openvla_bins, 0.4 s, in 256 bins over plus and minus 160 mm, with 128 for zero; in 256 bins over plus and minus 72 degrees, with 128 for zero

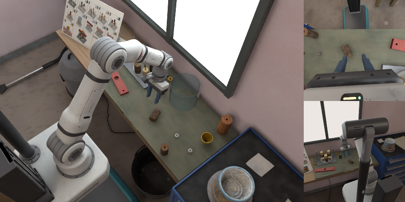R 4 -16 1396, -21 73 65, -69 -58 44, 46. Base. Camera 1285, 0 -55 -84

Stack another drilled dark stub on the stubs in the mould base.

140 162 135 114 106 111 114 128 128 128
